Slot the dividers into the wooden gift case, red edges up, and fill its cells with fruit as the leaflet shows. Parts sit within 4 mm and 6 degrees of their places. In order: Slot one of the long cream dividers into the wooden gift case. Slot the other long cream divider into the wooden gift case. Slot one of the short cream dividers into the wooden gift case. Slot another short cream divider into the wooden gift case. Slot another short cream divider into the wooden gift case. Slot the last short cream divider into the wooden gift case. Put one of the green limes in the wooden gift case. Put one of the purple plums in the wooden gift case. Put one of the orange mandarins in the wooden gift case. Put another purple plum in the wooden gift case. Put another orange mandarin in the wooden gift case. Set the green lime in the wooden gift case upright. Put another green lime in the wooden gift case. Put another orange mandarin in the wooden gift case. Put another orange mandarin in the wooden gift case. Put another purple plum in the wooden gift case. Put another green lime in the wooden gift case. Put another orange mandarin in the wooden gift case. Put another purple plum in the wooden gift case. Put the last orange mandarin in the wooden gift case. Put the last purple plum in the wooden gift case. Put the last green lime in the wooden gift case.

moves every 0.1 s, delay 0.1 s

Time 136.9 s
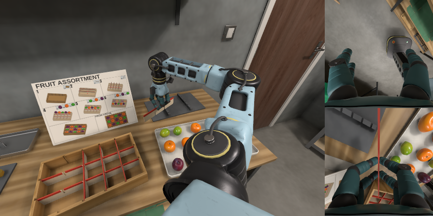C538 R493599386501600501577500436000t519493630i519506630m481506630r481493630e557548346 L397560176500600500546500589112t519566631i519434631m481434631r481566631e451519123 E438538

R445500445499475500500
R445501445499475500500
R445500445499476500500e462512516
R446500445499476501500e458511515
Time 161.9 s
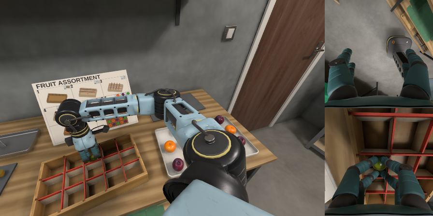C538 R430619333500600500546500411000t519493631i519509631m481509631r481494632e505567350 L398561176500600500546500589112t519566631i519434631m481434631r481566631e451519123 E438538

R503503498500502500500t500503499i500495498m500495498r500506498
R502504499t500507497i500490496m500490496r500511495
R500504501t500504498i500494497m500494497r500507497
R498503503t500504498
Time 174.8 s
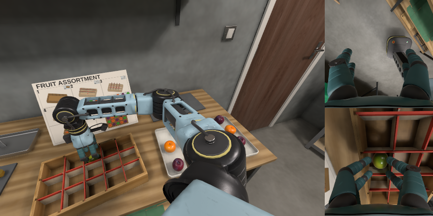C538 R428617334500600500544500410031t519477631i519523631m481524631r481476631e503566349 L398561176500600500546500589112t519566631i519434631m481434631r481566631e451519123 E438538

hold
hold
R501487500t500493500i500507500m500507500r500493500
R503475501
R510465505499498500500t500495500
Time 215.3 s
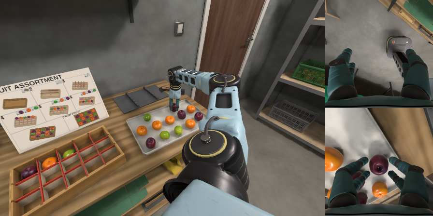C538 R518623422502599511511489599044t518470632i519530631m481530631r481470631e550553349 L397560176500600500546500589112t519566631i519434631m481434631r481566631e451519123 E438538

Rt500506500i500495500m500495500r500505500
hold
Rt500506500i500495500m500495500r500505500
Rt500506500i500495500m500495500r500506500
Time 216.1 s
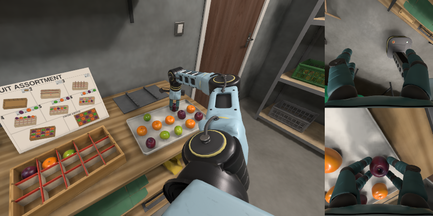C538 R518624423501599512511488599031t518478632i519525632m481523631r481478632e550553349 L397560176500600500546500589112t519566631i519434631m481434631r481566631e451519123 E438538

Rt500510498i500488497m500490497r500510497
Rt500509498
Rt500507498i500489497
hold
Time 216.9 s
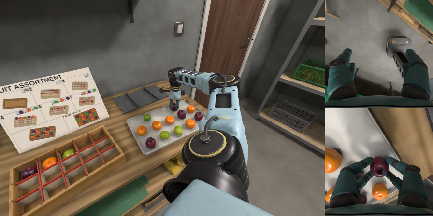C538 R518622422501599512511488599026t518480631i519523631m481522631r481480631e551552348 L397560176500600500546500589112t519566631i519434631m481434631r481566631e451519123 E438538

R497450491
R487449484500503500500
R474456476499506500500t500507498i500487496m500489497r500510497
R459470468498509500500t500508498i500486496m500488496r500511496
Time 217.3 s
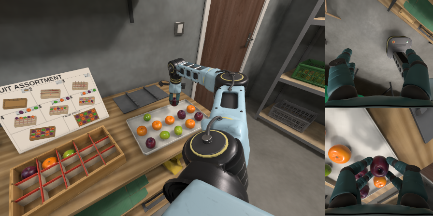C538 R516608420501599512512488599026t518480631i519523631m481522631r481481631e554550347 L397560176500600500546500589112t519566631i519434631m481434631r481566631e450519123 E438538

R448483462498511500500m500487496
R441493459498512501500m500488496
R437497458498513501500r500511496
R437499457497514501500
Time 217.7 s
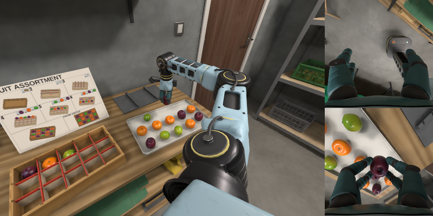C538 R501603409502599510523489597026t519481631i519522631m481521631r481481631e552550348 L397560176500600500546500589112t519566631i519434631m481434631r481566631e451519123 E438538

R437500457497514501500
R437500457497513502500
R437500457498513502500e467509511
R437499457498513502500e463506511
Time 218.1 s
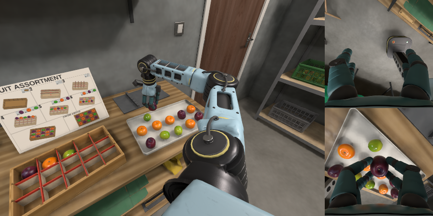C538 R481603396502600507537492592026t519481631i519522631m481521631r481481631e543553351 L397560176500600500546500589112t519566631i519434631m481434631r481566631e451519123 E438538

R437499457498513501500e459508508
R437499457498513501500e455509507
R438500457498513501500e452509505
R438500457498513502500
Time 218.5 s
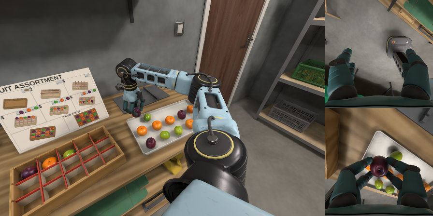C538 R461603383502600505550494586026t519481631i519522631m481521631r481481631e530556354 L397560176500600500546500589112t519566631i519434631m481434631r481566631e451519123 E438538

R438500458498513502500
R438500458498513502500
R438500458498513501500
R438499457498513501500
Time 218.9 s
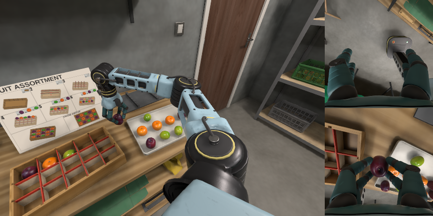C538 R442604370502600503562497578026t519481631i519522631m481521631r481481631e514558353 L398560176500600500546500589112t519566631i519434631m481434631r481566631e451519123 E438538

R438500458498513501500
R441502459499513502500
R446505462499511502500
R456508469
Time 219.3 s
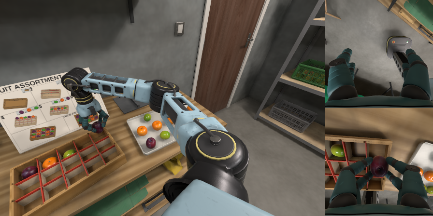C538 R423604357502600500572499569026t519481631i519522631m481521631r481481631e496560348 L398561176500600500546500589112t519566631i519434631m481434631r481566631e451519123 E438538

R467511477500504501500
R481509486
hold
hold
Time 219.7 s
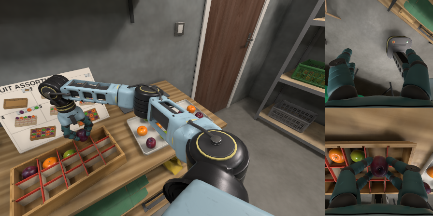C538 R413607350501600500576499565026t519481631i519522631m481521631r481481631e489560343 L398561176500600500546500589112t519566631i519434631m481434631r481566631e452519123 E438538

R500500499500500501500
hold
hold
hold
hold
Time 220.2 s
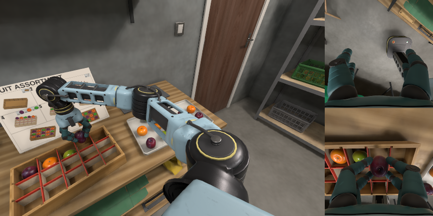C538 R412607349500600500576500565026t519481631i519522631m481521631r481481631e488561343 L398561176500600500546500589112t519566631i519434631m481434631r481566631e451519123 E438538

hold
hold
hold
R502500501
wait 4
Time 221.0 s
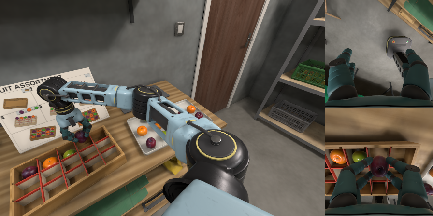C538 R413608350500600500576500565026t519481631i519522631m481521631r481481631e488561343 L398561176500600500546500589112t519566631i519434631m481434631r481566631e451519123 E438538

R502507500
R503515501
R503522501
R503524501
R502522500
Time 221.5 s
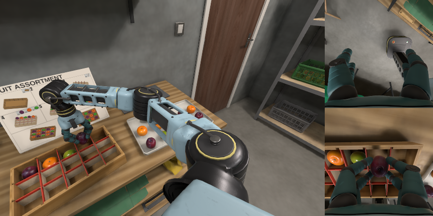C538 R413612350500600500576500565026t519481631i519522631m481521631r481481631e489563343 L398561176500600500546500589112t519566631i519434631m481434631r481566631e451519123 E438538

R502518500t500506498i501489497m501491497r501508497
R501511500t500502499i500496499m500497499r500503499
Rt500499500i500501500m500501500r500499500
Rt500497500i500503500m500503500r500497500
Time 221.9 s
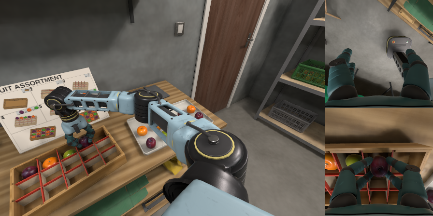C538 R413618350500600500576500565027t519480631i519523631m481521631r481480631e489565343 L398561176500600500546500589112t519566631i519434631m481434631r481566631e451519123 E438538

hold
hold
Rt500499500m500499500r500499500
Rt500499500i500499500m500500501r500499500
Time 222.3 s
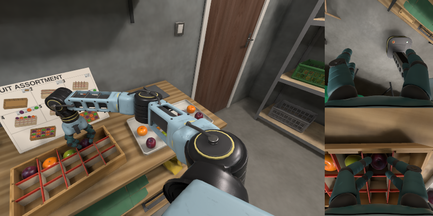C538 R413618350500600500576500565032t519477631i519525631m481524631r481478631e489565343 L398561176500600500546500589112t519566631i519434631m481434631r481566631e451519123 E438538

Rt500499500r500499500
Rm500501500r500499500
Rr500499500
hold
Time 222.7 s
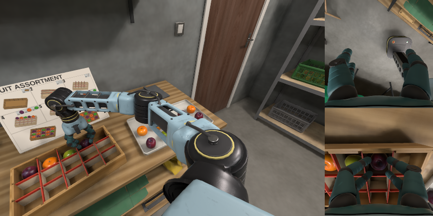C538 R413618350500600500576500565032t519476631i519524631m481524631r481477631e489565343 L398561176500600500546500589112t519566631i519434631m481434631r481566631e451519123 E438538

hold
hold
hold
hold
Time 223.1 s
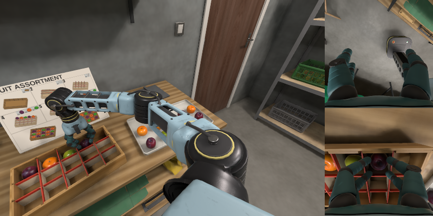C538 R413618350500600500576500565032t519476631i519524631m481524631r481476631e489565343 L398561176500600500546500589112t519566631i519434631m481434631r481566631e451519123 E438538

Rt500505500i500495500m500496500r500505500
R501500500
R501501501500500501500t500505500i500495500m500496500
Rt500503500i500496500m500496500r500504500
R500501502t500502499i500497499m500497499r500503499
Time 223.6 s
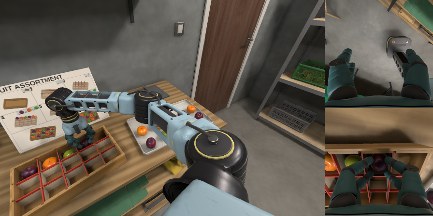C538 R413618350500600500576500565021t519482631i519519631m481520631r481481631e490565343 L398561176500600500546500589112t519566631i519434631m481434631r481566631e451519123 E438538

R500501502t500506499i500492498m500492498r500508498
R500503502t500501500i500498500m500499500r500502500
R501505501t500503499i500494499m500495499r500505499
R501506500t500498500i500502501m500502501r500497501
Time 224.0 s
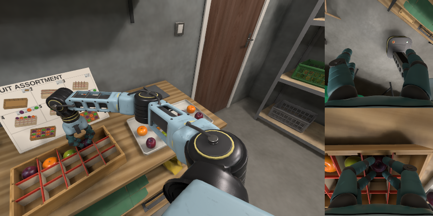C538 R413619351499600500576500565015t519484631i519516630m481516630r481486630e489565343 L398561176500600500546500589112t519566631i519434631m481434631r481566631e451519123 E438538

R501504500t500499501
R501502499t500498501i500502501
R500500497m500501501r500498501
R500500495i500501501r500498501
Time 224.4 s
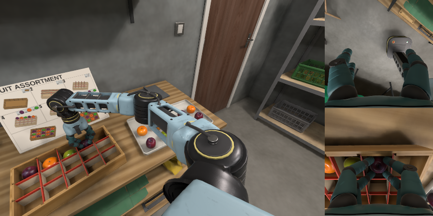C538 R412620351499600500576500565018t519483631i519517631m481517631r481483631e489565343 L398561176500600500546500589112t519566631i519434631m481434631r481566631e451519123 E438538

R499500494r500499501
R499501494
Rr500501500
Rt500501500
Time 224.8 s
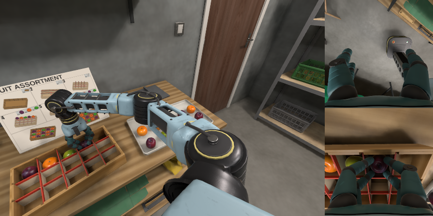C538 R412619349500600500576500565020t519482631i519518632m481517631r481482632e489565343 L398561176500600500546500589112t519566631i519434631m481434631r481566631e451519123 E438538

hold
R501501499
Ri500499500
hold
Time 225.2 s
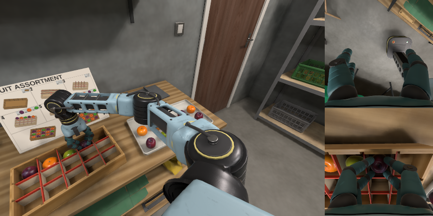C538 R412620349500600500576500565019t519483631i519518632m481517631r481483631e489565343 L398561176500600500546500589112t519566631i519434631m481434631r481566631e451519123 E438538

R501498500t500493500i500506499m500506500r500494500
R501495500t500492500i500507499m500507500
R502492500i500507499m500508500
R503489501t500498500i500503500m500503500
R503489501i500499500m500500499
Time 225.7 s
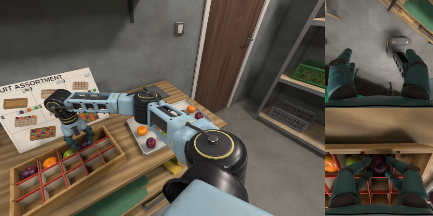C538 R412618349500600500576500565032t519476631i519524631m481524631r481477632e489565343 L398561176500600500546500589112t519566631i519434631m481434631r481566631e451519123 E438538

Rt500501500m500499500
R502496501m500499500
hold
hold
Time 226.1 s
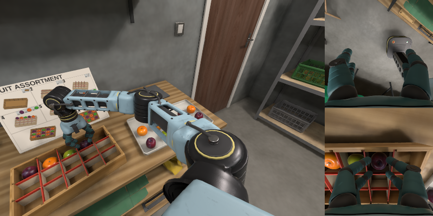C538 R412616349499600500576501565030t519476631i519523631m481524631r481477632e489564343 L398561176500600500546500589112t519566631i519434631m481434631r481566631e451519123 E438538

hold
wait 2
R502486500t500489500i500511500m500511500r500489499
R504474501500501500500
R513465506500504500500m500509500r500491500
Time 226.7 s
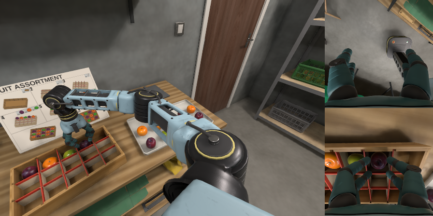C538 R413613349500600500576500565044t519469631i519529631m481530631r481470631e490563344 L398561176500600500546500589112t519566631i519434631m481434631r481566631e451519123 E438538

R524466512500508500500
R541475521500513500500
R554486528500517500500r500499500
R564494533500520500500
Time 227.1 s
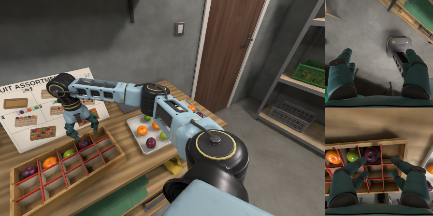C538 R422605355499600500583501556051t519466631i519533631m481533631r481466631e499560349 L398561176500600500546500589112t519566631i519434631m481434631r481566631e451519123 E438538

R568497535499521499500
R570499536499522499500
R570499536499522499500
R570499536500522499500
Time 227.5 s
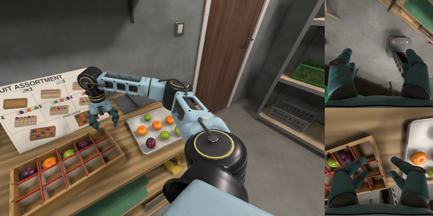C538 R443604366499600500593501536052t519466631i519534631m481534631r481466631e518559353 L398560176500600500546500589112t519566631i519434631m481434631r481566631e451519123 E438538

R570499536500522499500
R570499536500523499500
R570499536499523499500
R569499536499522499500
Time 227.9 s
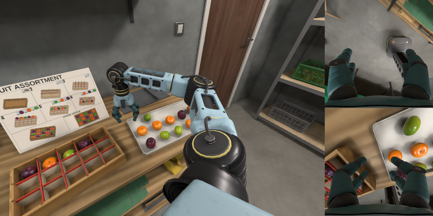C538 R464604377499600500599501513052t519466631i519534631m481534631r481466631e536556353 L397560176500600500546500589112t519566631i519434631m481434631r481566631e451519123 E438538

R569499535500522499500
R569499535500522499500
R569498535500522499500
R569498535500522500500
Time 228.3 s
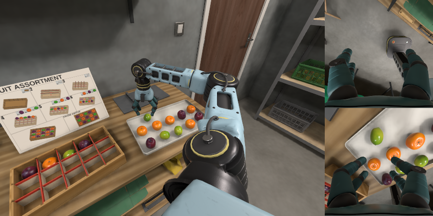C538 R484604388500600500599500489052t519466631i519534631m481534631r481466631e550551349 L397560176500600500546500589112t519566631i519434631m481434631r481566631e451519123 E438538

R569498535501522500500
R569498535501522500500
R569499535500522499500
R569498535500522499500e514497492
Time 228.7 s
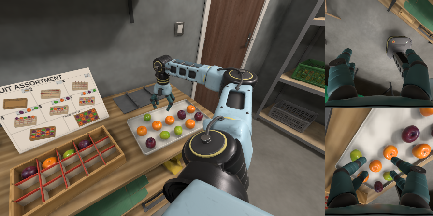C538 R505604400499600500594501466052t519466631i519534631m481534631r481466631e558547344 L397560176500600500546500589112t519566631i519434631m481434631r481566631e450519123 E438538

R569498535500522499500e510498493
R569499535501522499500e506499496
R569500534501522499500e502502499
R565506532501520499500e496503503
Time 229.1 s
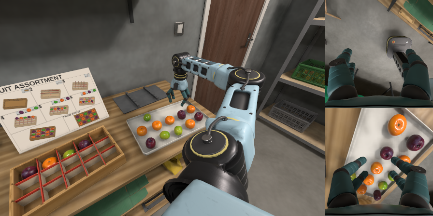C538 R529604413499600499582500443052t519466631i519534631m481534631r481466631e561546343 L397560176500600500546500589112t519566631i519434631m481434631r481566631e450519123 E438538

R558513529501516499500
R545519522501511499500
R532521516
R519515509
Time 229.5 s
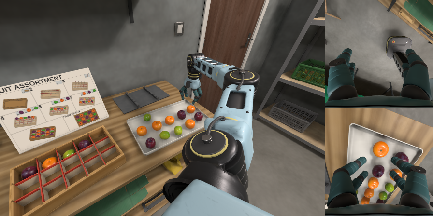C538 R542609419499600499575500433052t519466631i519534631m481534631r481466631e558548345 L397560176500600500546500589112t519566631i519434631m481434631r481566631e450519123 E438538

hold
R504503501
hold
hold
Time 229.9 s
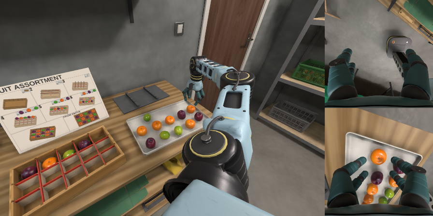C538 R544611421500600500574500433052t519466631i519534631m481534631r481466631e557549345 L397560176500600500546500589112t519566631i519434631m481434631r481566631e450519123 E438538

hold
hold
R500499499
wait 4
R499499498
hold
hold
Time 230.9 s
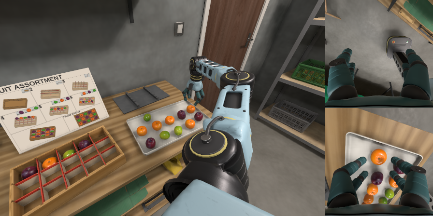C538 R544611421500600500574500433052t519466631i519534631m481534631r481466631e557549345 L397560176500600500546500589112t519566631i519434631m481434631r481566631e450519123 E438538

hold
hold
R500510499
R500522499
R500532500
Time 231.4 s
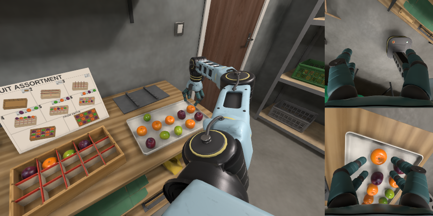C538 R544615421500600500574500433052t519466631i519534631m481534631r481466631e557549346 L397560176500600500546500589112t519566631i519434631m481434631r481566631e450519123 E438538

R501534500
R501531499
R501525499500500500500
R501516499
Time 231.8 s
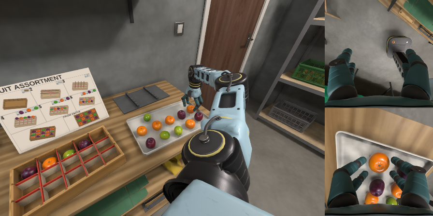C538 R544624421500600500574500433052t519466631i519534631m481534631r481466631e554551347 L397560176500600500546500589112t519566631i519434631m481434631r481566631e450519123 E438538

hold
R500502499
Rt500505500i500495500m500495500r500505500
hold
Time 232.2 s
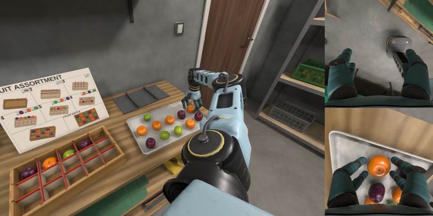C538 R544626421500600500574500433048t519468631i519532631m481532631r481468631e554552347 L397560176500600500546500589112t519566631i519434631m481434631r481566631e450519123 E438538

Rt500505500m500495500r500505500
Rt500505500i500495500m500495500r500505500
Rt500505500i500495500m500495500r500505500
Rt500505500m500495500r500505500
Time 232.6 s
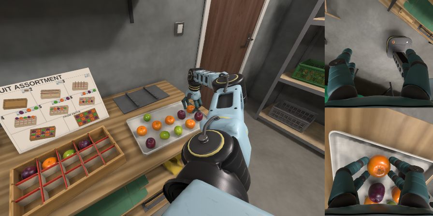C538 R544626421500600500574500433039t519473631i519528631m481527631r481472631e554552347 L397560176500600500546500589112t519566631i519434631m481434631r481566631e450519123 E438538

Rt500499500i500501500m500495500r500501500
Rt500503499i500495499m500495499r500505499
Rt500507498i500490498m500491497r500510497
hold
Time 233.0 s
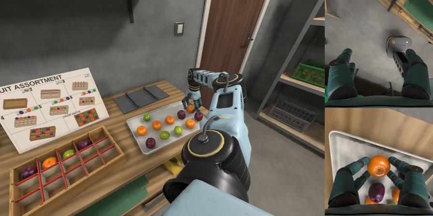C538 R544626421500600500574500433037t519474631i519527631m481525631r481474631e554552347 L397560176500600500546500589112t519566631i519434631m481434631r481566631e450519123 E438538

hold
Ri500491498m500491498
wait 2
R500488499
R500475499
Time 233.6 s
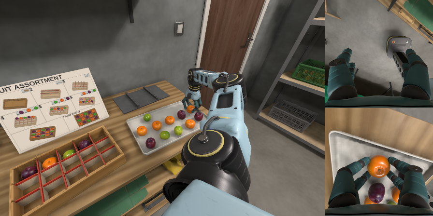C538 R544625421500600500574500433036t519475631i519527631m481525631r481475631e554552347 L397560176500600500546500589112t519566631i519434631m481434631r481566631e450519123 E438538

R500460499
R498451497
R488450492t500506499i500489498m500490498r500510498
R475455486500501500500t500507498i500488497m500489497r500511497
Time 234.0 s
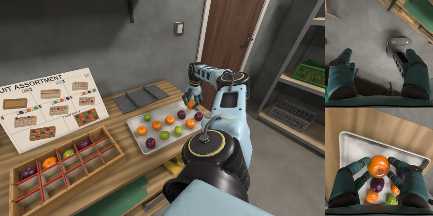C538 R543614420500600500574500433036t519475631i519527631m481525631r481475631e557549345 L397560176500600500546500589112t519566631i519434631m481434631r481566631e450519123 E438538

R459468478t500508498i500487497m500487497r500512497
R447481472500502501500
R439491468499502501500
R436497466499502501500e500503501
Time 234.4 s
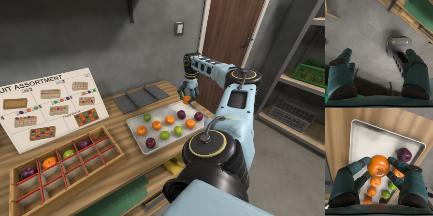C538 R531605415500600501573500432034t519475631i519526631m481524631r481475631e560546343 L397560176500600500546500589112t519566631i519434631m481434631r481566631e450519123 E438538

R434499465499502501500
R434500465
R434500465499502501500
R434500465499502500500
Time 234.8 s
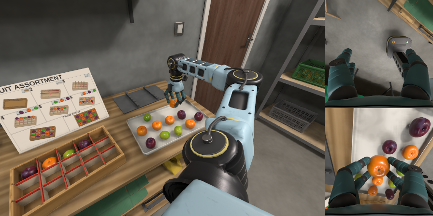C538 R509605403500600500572500430034t519475631i519526631m481524631r481475631e558547344 L397560176500600500546500589112t519566631i519434631m481434631r481566631e450519123 E438538

R434500465499502500500
R434500466500502500500
R434500466500502501500
R435500466500502501500
